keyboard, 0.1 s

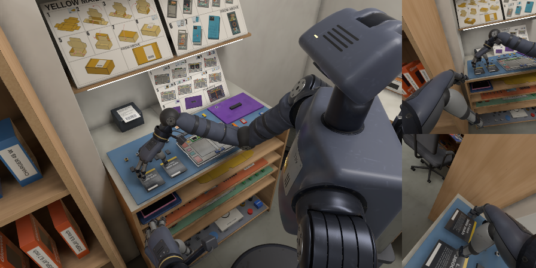R -207 765 671, 0 100 0, -80 -1 -60, 86, tips 15 -4 125, 24 97 126, 7 97 125, -10 40 66, -21 39 60. L -93 672 354, 16 83 53, 71 27 -64, 96, tips 15 12 123, 21 -106 124, 4 -106 125, -13 -107 122, -28 -104 102. Camera 817, -2 66 75, 100 4 0

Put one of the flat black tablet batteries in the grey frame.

R> a1 x1
